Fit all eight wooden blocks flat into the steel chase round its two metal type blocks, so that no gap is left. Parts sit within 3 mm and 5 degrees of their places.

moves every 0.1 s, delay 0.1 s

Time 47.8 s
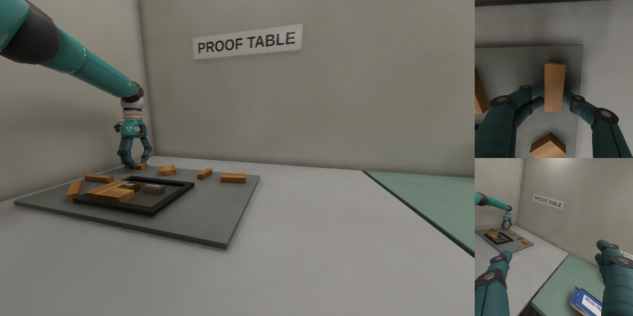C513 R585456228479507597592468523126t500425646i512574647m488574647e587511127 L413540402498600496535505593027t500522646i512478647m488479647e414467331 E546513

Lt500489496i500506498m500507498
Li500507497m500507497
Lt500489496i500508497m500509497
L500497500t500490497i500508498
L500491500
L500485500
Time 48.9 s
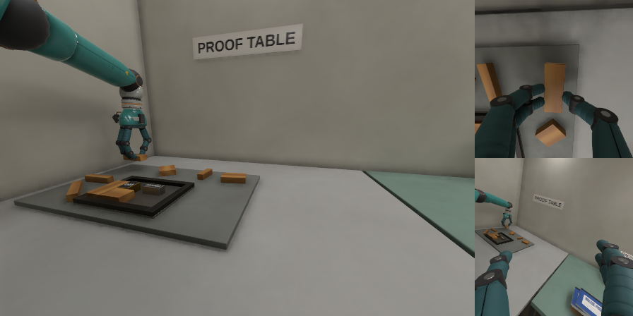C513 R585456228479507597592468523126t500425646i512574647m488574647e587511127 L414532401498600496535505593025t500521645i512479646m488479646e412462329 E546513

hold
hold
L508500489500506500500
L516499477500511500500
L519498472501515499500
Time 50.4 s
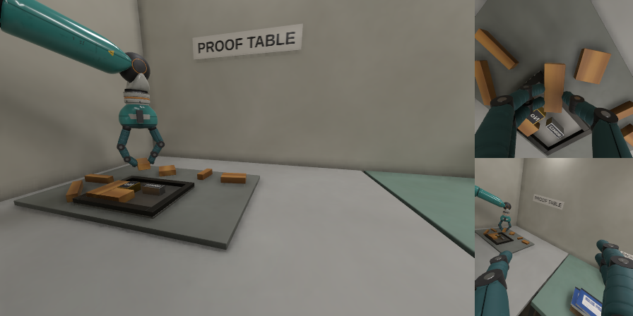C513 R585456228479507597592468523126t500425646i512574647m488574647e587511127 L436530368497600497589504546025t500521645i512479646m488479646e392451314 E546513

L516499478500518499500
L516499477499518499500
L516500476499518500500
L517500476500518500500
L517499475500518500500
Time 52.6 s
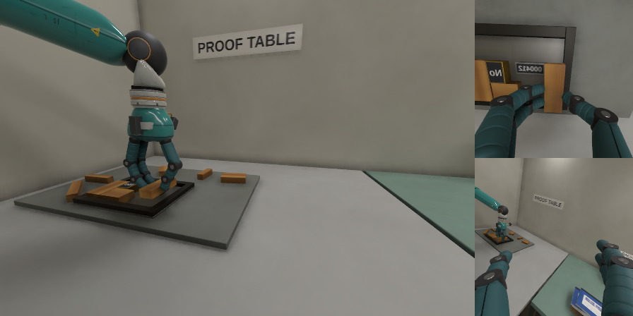C513 R585456228479507597592468523126t500425646i512574647m488574647e587511127 L458534336497600500596503471025t500521645i512479646m488479646e393451314 E546513

L498507501
L498507501
L499506500
L500505499
L500504498
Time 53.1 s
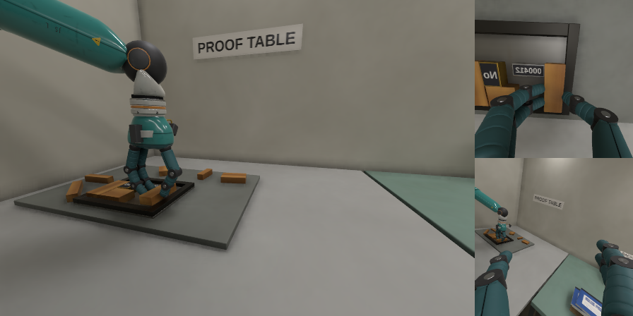C513 R585456228479507597592468523126t500425646i512574647m488574647e587511127 L458537336496600500596503471025t500521645i512479646m488479646e393451315 E546513

L500504498
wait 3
Lt500495499i500504499m500504499
L500500500t500501500i500501500m500501500
Lt500502500i500499500m500499500
L500499500t500503500i500497500m500497500
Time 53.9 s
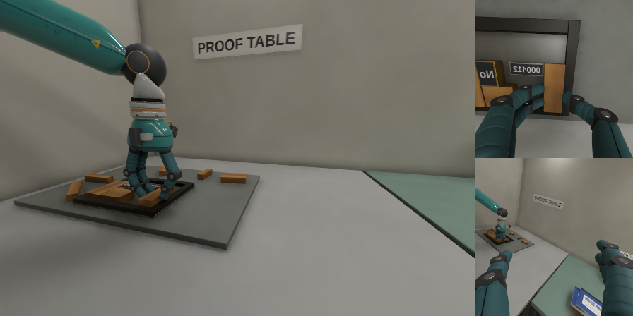C513 R585456228479507597592468523126t500425646i512574647m488574647e587511127 L458538336497600500596503471027t500522646i512478647m488478647e393451315 E546513

L500491500501500500500t500504500i500496500m500496500
L503481502502500499500t500508500i500492500m500492500
L511474508504498498500t500516500i500485500m500485500
L520474515506497497500t500522500i500479500m500479500
L529483523508496496500t500520500i500481500m500481500
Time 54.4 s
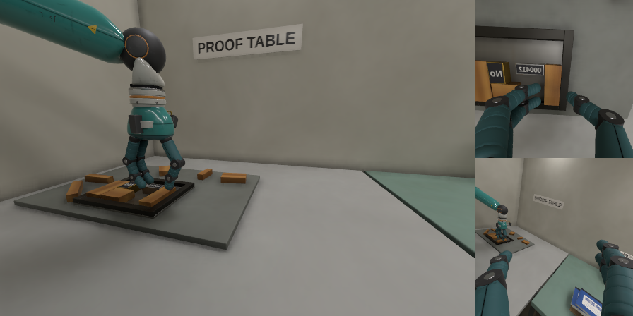C513 R585456228479507597592468523126t500425646i512574647m488574647e587511127 L460531337498600504596503472044t500531646i512470647m488470647e392450314 E546513

L536493528509495495500
L538499529509495494500
L537502529510495494500
L536502528510495494500
L534502527508495494500e525506515
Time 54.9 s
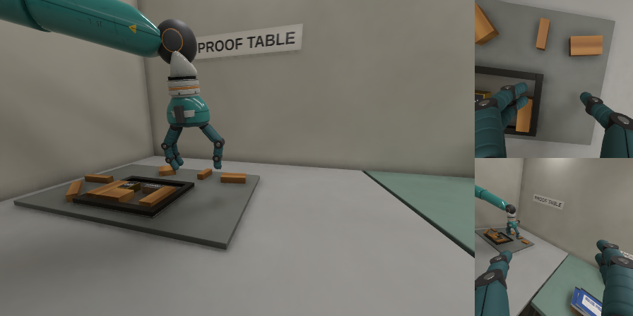C513 R585456228479507597592468523126t500425646i512574647m488574647e587511127 L480527353507597522598497482082t500550646i512451647m488451647e406454325 E546513

L530502523507496495500e522504512
L525502519506498496500e518503509
L519502514504499497500
L513501511502499498500
L508501507501499499500
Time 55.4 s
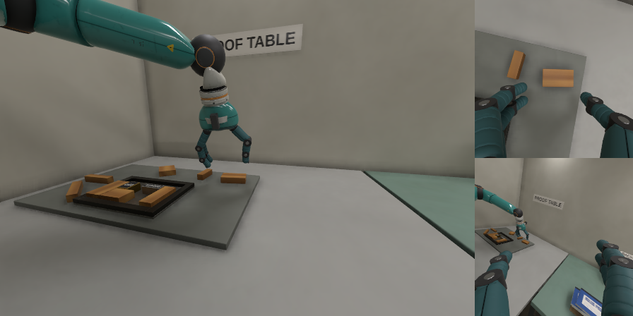C513 R585456228479507597592468523126t500425646i512574647m488574647e586511127 L494528364513594531599491486082t500550646i512451647m488451647e415456329 E546513

L505500504
hold
hold
L500500500
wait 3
L501505505495500503500
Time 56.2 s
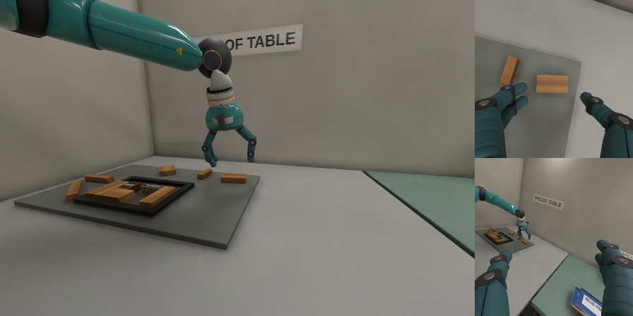C513 R585456228479507597592468523126t500425646i512574647m488574647e586511127 L496528366513594532599491487082t500550646i512451647m488451647e417457330 E546513

L502509510489500505500
L503511511485500507500
L503510509485499507500
L503511507486499507500
L502513506487500506500
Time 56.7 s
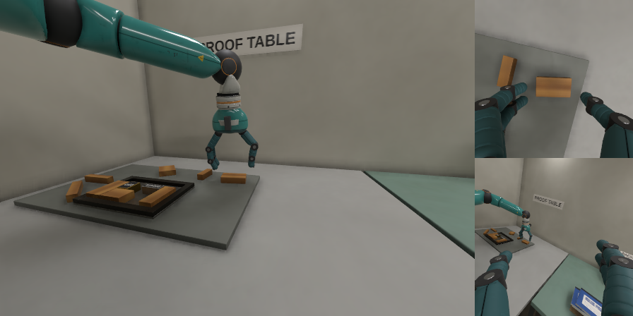C513 R585456228479507597592468523126t500425646i512574647m488574647e586511127 L497533369504599513599498489082t500550646i512451647m488451647e427460333 E546513

L501515504491500504500
L500515502
L500512500
L500507499
L500503500
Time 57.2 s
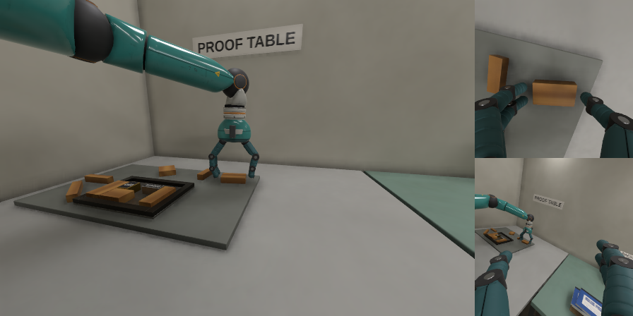C513 R585456228479507597592468523126t500425646i512574647m488574647e586511127 L498540371498600500599502489082t500550646i512451647m488451647e435465335 E546513

hold
hold
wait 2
Lt500494500i500504500m500504500
hold
Li500504500m500504500
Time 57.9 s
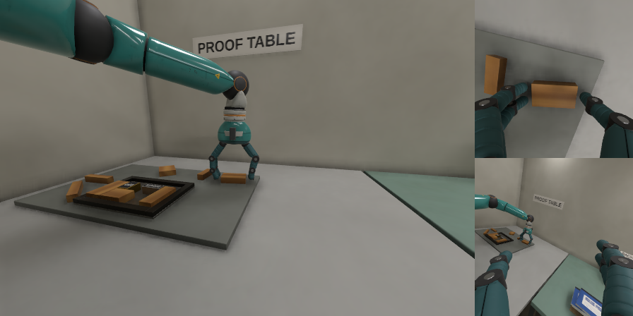C513 R585456228479507597592468523126t500425646i512574647m488574647e586511127 L498541371498600500599502489078t500548646i512452647m488453647e435465335 E546513

Li500504500m500504500
Li500504500m500504500
Lt500499500i500505500m500505500
Lt500496500i500505500m500505500
Lt500496500i500505500m500505500
Lt500501500i500505500m500500499
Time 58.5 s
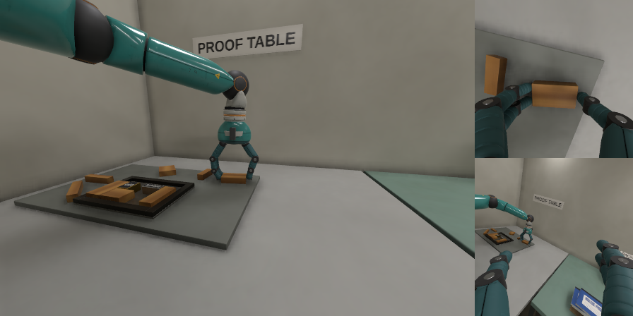C513 R585456228479507597592468523126t500425646i512574647m488574647e586511127 L498541371498600500599502489067t500544646i512459647m488459647e435465335 E546513

Lt500497500i500502500m500502500
Lt500492499i500504499m500505499
Lt500488499i500506499m500508500
Li500507499
Lt500489499i500509499m500509499
L500496500
L500490500
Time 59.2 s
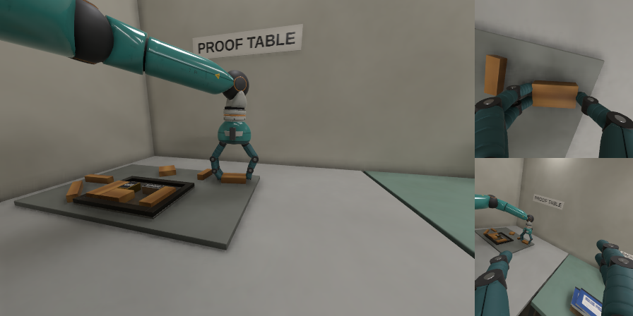C513 R585456228479507597592468523126t500425646i512574647m488574647e586511127 L498540371498600500599502489065t500542646i512460647m488460647e435465335 E546513

L500484499
L499480499
L495482499
L492488499
L493494499
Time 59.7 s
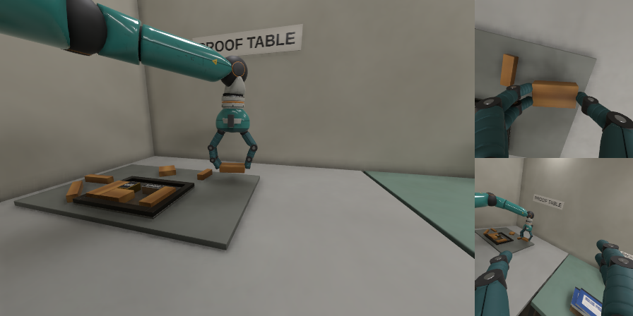C513 R585456228479507597592468523126t500425646i512574647m488574647e586511127 L496532371498600501599502489065t500542646i512460647m488461647e432462335 E546513

hold
hold
hold
L486500498500501500500
L471499496500502500500
L459498494500503500500
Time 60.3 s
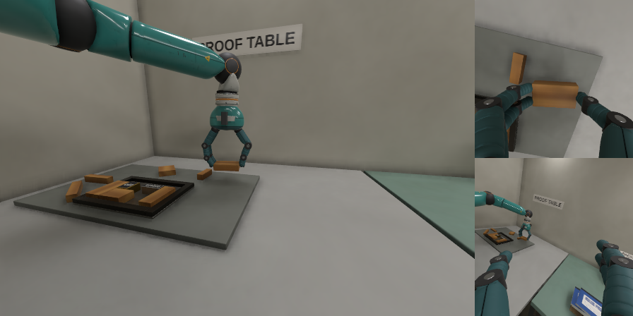C513 R585456228479507597592468523126t500425646i512574647m488574647e586511127 L491531370498600501599503488065t500542646i512460647m488461647e429461334 E546513

L453499493499504500500
L451499493499504500500
L451498493500505500500
L451498493500505500500
L451498493500505501500
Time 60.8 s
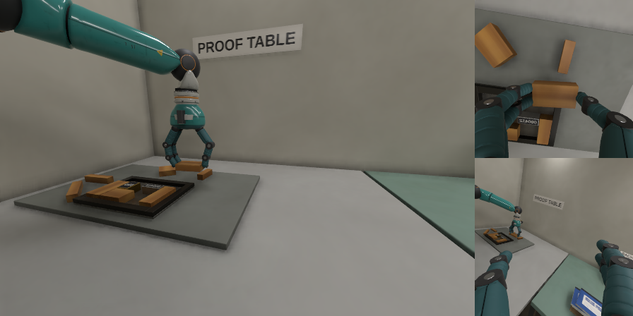C513 R585456228479507597592468523126t500425646i512574647m488574647e586511127 L465530366498600501598502480065t500542646i512460647m488461647e408456326 E546513

L452498493499505501500
L454499493499504500500
L457501493500503500500
L464502495500503500500
L474503496
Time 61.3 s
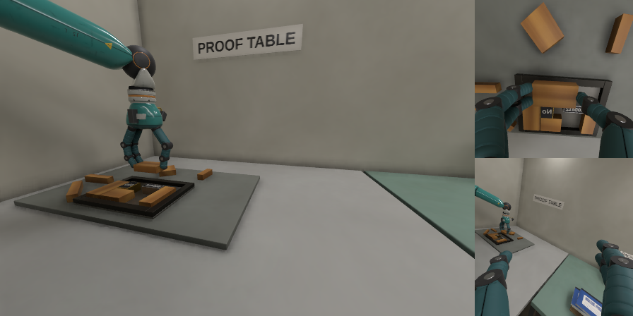C513 R585456228479507597592468523126t500425646i512574647m488574647e587511127 L439530362498600500596502472065t500542646i512460647m488461647e390450311 E546513

L483505498500501501500
L491506499
L496505500
hold
hold
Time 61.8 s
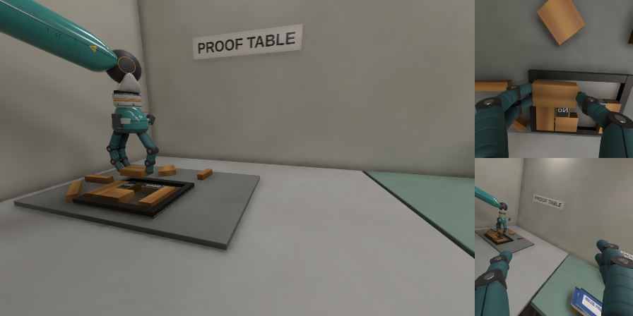C513 R585456228479507597592468523126t500425646i512574647m488574647e586511127 L434532362497600500596503471065t500542646i512460647m488461647e388449309 E546513

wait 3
L500502499500500499500
L500505498500499498500
L500506498
L500506499
L500506499
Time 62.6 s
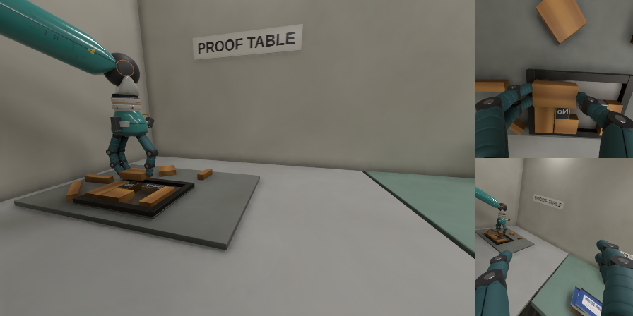C513 R585456228479507597592468523126t500425646i512574647m488574647e586511127 L434534361499600500596501472065t500542646i512460647m488461647e388449309 E546513

L500505499
L500504499
L499504499
L499504500
L499504501
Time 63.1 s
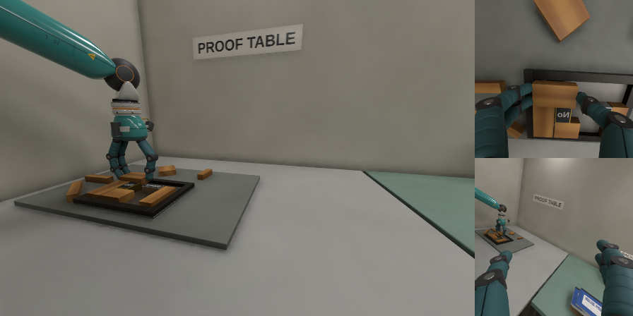C513 R585456228479507597592468523126t500425646i512574647m488574647e586511127 L434537361499600500596501472065t500542646i512460647m488461647e388449309 E546513

L499504501
L499503501
L499502501
hold
L500500500
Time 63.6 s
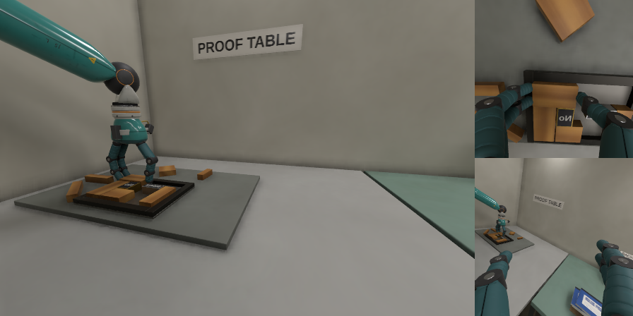C513 R585456228479507597592468523126t500425646i512574647m488574647e586511127 L433539361499600500596501472065t500543646i512460647m488460647e389449310 E546513

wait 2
Lt500494500i500504500m500504500
L500499500t500499500i500501500m500500501
Lt500502500i500498500m500498500
L500498500t500503500i500497500m500498500
L500496500t500504500i500496500m500496500
L500493500t500504500i500495500m500495500
L500491500t500502500
L500491500
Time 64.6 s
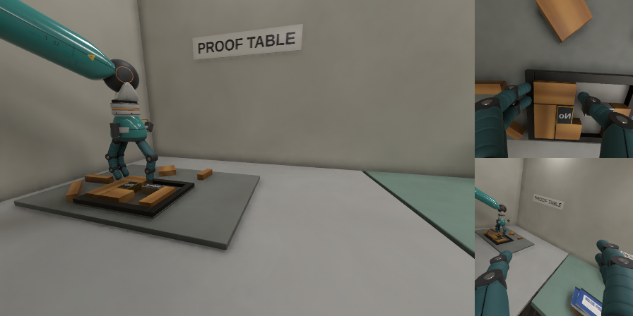C513 R585456228479507597592468523126t500425646i512574647m488574647e586511127 L433536361499600500596501472075t500547646i512455647m488455647e388449309 E546513

L500494500
Li500499500
hold
hold
L505490501502501500500t500492500i500508500m500508500e497502498
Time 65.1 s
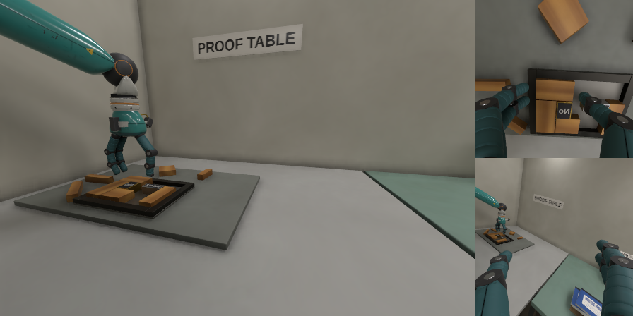C513 R585456228479507597592468523126t500425646i512574647m488574647e586511127 L433534361499600500596501472077t500548646i512454647m488454647e388448308 E546513

L512480503505501499500t500488500i500512500m500511500
L524480507508501499500i500512500m500512500
L536487510509502499500t500489500i500512500m500512500
L544495513511502499500t500488500i500512500m500512500
L545500514513502499500t500498499i500502499m500502499
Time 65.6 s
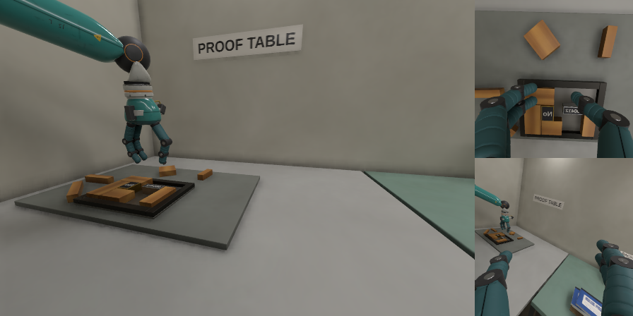C513 R585457228479507597592468523126t500425646i512574647m488574647e586511127 L448527366501599515595504470045t500531646i512470647m488470647e391450312 E546513

L544502514513502499500t500494499i500505499m500505499
L542502513511502499500t500499500i500501500m500501500
L537503511509501499500t500494500i500504500m500505500
L530502509507501499500t500492498i500506499m500506499
L522501507505501499500t500499500i500501500m500501500
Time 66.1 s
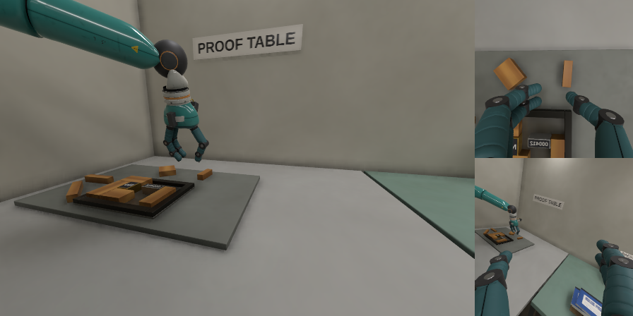C513 R585456228479507597592468523126t500425646i512574647m488574647e586511127 L469528373503594533594508468032t500525645i512475646m488475646e402454322 E546513

L516501505504501499500t500497499i500503499m500503499
L510501503t500502501i500500501m500499501
L506501502
L503500501t500502501
hold
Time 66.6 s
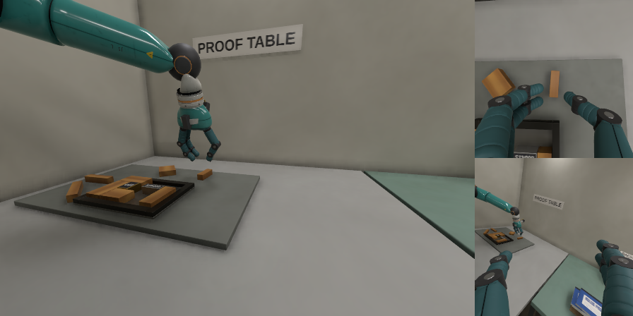C513 R585456228479507597592468523126t500425646i512574647m488574647e586511127 L475528374504593537594509467032t500524645i512476647m488476647e405456324 E546513

hold
hold
L501505505494500502500
L501510510487500504500
L502511512485500505500
L502510510485499505500e526507513
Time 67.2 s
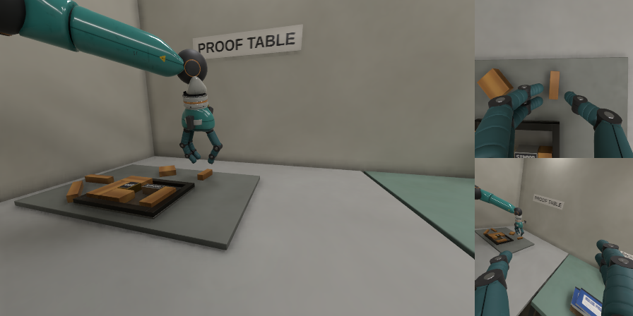C513 R585456228479507597592468523126t500425646i512574647m488574647e586511127 L475531377499597522594508466032t500525645i512476647m488475647e412459328 E546513

L502511508484499504500e527507512
L502513507485500504500
L501514504491500503500
L500515501
L499512500499500500500
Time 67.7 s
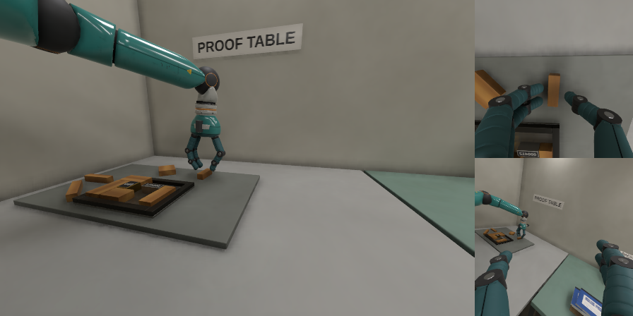C513 R585456228479507597592468523126t500425646i512574647m488574647e587511127 L476537380493600502594507465032t500525645i512476647m488475647e422462333 E546513

L499508500
L500504500
hold
hold
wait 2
Lt500495500i500505500m500506500
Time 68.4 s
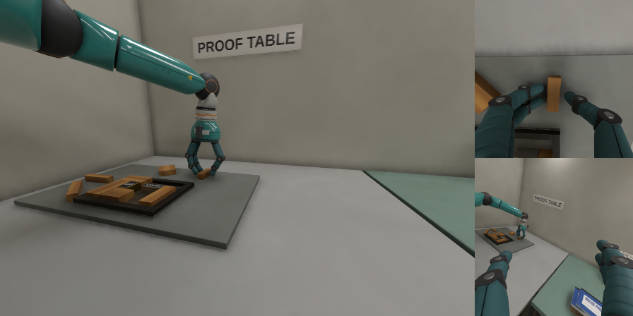C513 R585456228479507597592468523126t500425646i512574647m488574647e587511127 L476540380493600501594507465032t500525645i512476647m488475647e423464333 E546513

hold
Lt500495500i500506500m500506500
Lt500495500i500506500m500506500
Lt500495500i500506500m500506500
Lt500495500i500506500m500506500
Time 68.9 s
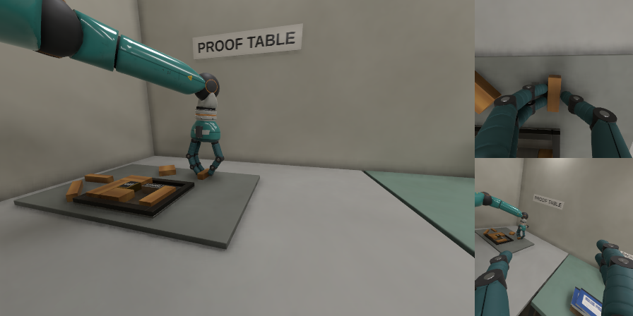C513 R585456228479507597592468523126t500425646i512574647m488574647e587511127 L476540380493600501594507465018t500518646i512484647m488484647e423464333 E546513

Lt500499499i500502499m500502499
Lt500495498i500504498m500504498
Lt500491496i500506497m500506497
Lt500489496i500507497m500507497
hold
L500499500m500507498
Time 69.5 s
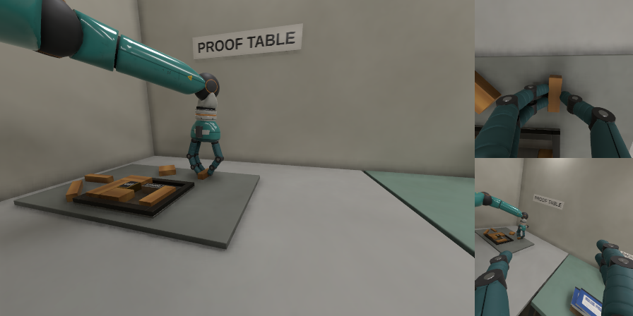C513 R585456228479507597592468523126t500425646i512574647m488574647e587511127 L476540380494600501594507465015t500517645i512485646m488485646e423464333 E546513

L500496500i500507498
L500490500
L500484499
L499481498
L496483497
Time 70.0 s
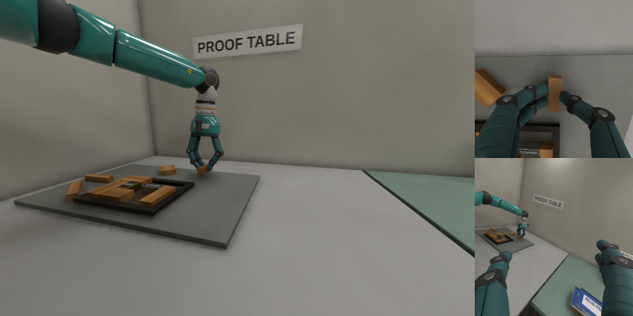C513 R585456228479507597592468523126t500425646i512574647m488574647e587511127 L476534379493600501594507465015t500517645i512485647m488485647e422461333 E546513

L494489495
L495494495
hold
hold
L500501500
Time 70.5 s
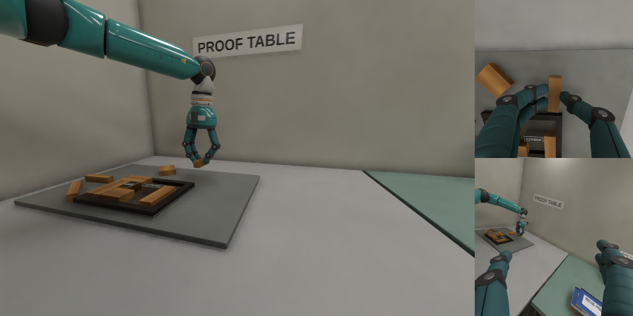C513 R585456228479507597592468523126t500425646i512574647m488574647e587511127 L474531378493600501594507465015t500517645i512485647m488485647e419460331 E546513

hold
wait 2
L489499491
L477499481500499500500
L468498473500498500500
L464499469500497500500
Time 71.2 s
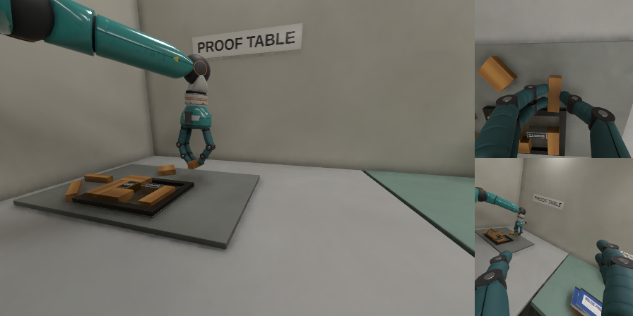C513 R585456228479507597592468523126t500425646i512574647m488574647e587511127 L467531372493600502594507466015t500517645i512485647m488485647e409457327 E546513

L462499468500497500500
L463499468500498500500
L467500471500498500500
L472501476
L479504483499499500500
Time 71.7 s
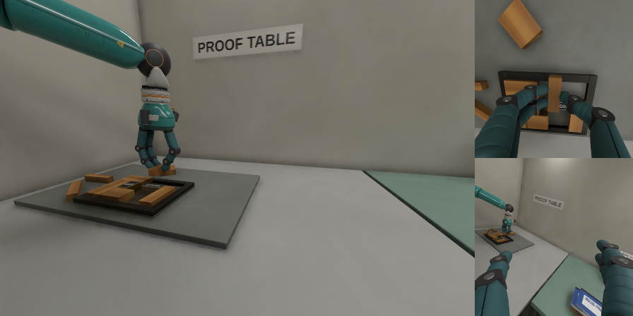C513 R585456228479507597592468523126t500425646i512574647m488574647e587511127 L448530356494600502595507471015t500517645i512485647m488485647e391450312 E546513

L486506489
L492506494
L497504498
L499503499
hold
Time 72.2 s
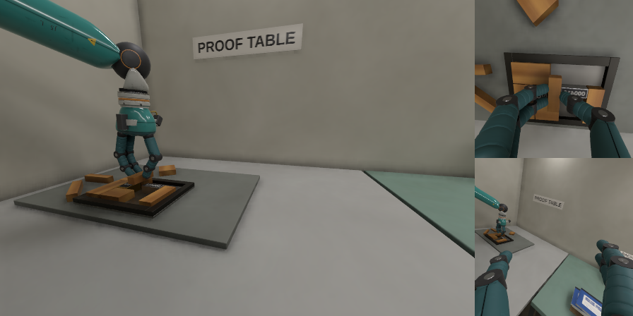C513 R585456228479507597592468523126t500425646i512574647m488574647e587511127 L442533351494600501596506471015t500517645i512485647m488485647e389449309 E546513

L500500500
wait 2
L500501500499499499500
L500502500499499498500
L500504499
L499506499
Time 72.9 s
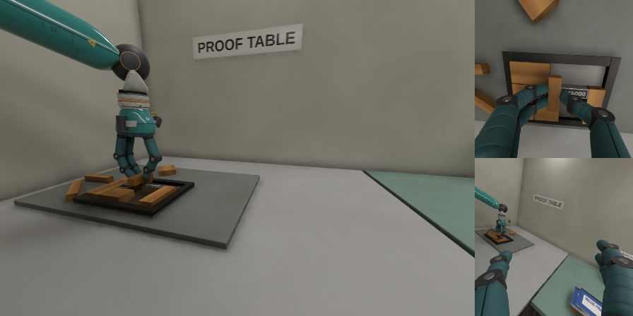C513 R585456228479507597592468523126t500425646i512574647m488574647e587511127 L442533351495600500596505472015t500517645i512485647m488485647e388449309 E546513

L500506498
L500505498
hold
hold
hold
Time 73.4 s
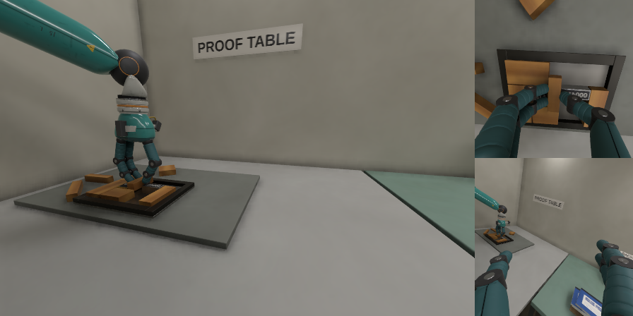C513 R585456228479507597592468523126t500425646i512574647m488574647e587511127 L442536350496600500596504472015t500517645i512485647m488485647e389449309 E546513

Lt500495499i500504499m500504499
L500500500t500499500i500501500m500501500
L500499500t500502500i500499500m500499500
L500499500t500503500i500497500m500497500
L500496500t500504500i500496500m500496500
L500494500t500504500i500495500m500495500
L500496500
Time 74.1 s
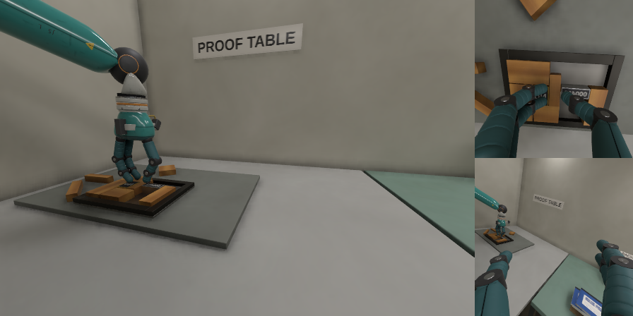C513 R585456228479507597592468523126t500425646i512574647m488574647e587511127 L442534350495600500596505472024t500521646i512480647m488480647e388448309 E546513

hold
hold
Lm500500499
L500498500500499500500t500502500i500498499m500498499
L497490499502494500500
L492481499504489501500t500502500i500498500
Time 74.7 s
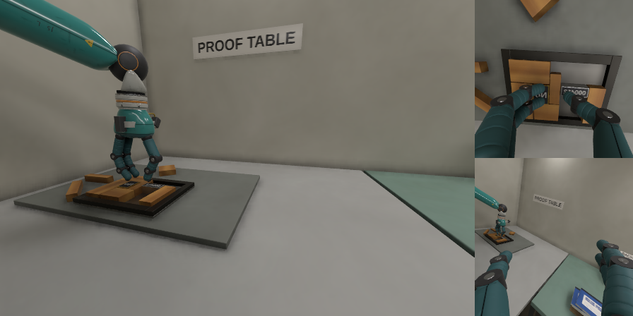C513 R585456228479507597592468523126t500425646i512574647m488574647e587511127 L442532350495600501597505476030t500524646i512477646m488477646e387448308 E546513

L485481498504486502500e488496485
L480487496505484501500e487497482
L478492497506484501500
L477496497505484501500
L478498497505484501500
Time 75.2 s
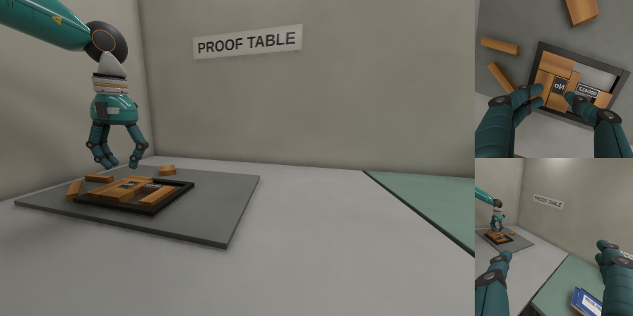C513 R585456228479507597592468523126t500425646i512574647m488574647e587511127 L433526349492599509600508502032t500525646i512476647m488476646e382446300 E546513

L478500497506484501500
L478501497506484501500
L478501496506484500500
L477501497506484500500
L477501497507485500500
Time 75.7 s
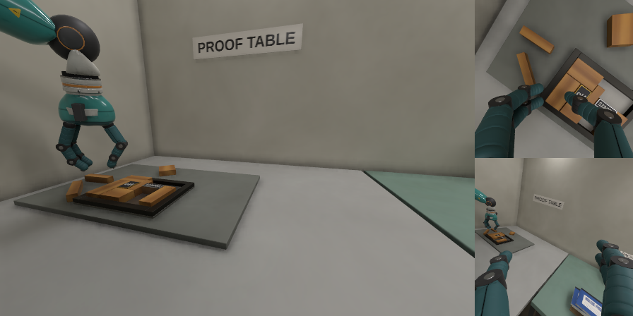C513 R585456228479507597592468523126t500425646i512574647m488574647e587511127 L419526348487598517593507535032t500525646i512476647m488476646e377442288 E546513

L476501497507485499500e492498480
L475501496506485499500
L478501497505488499500
L483501497504492500500
L489501498502496500500
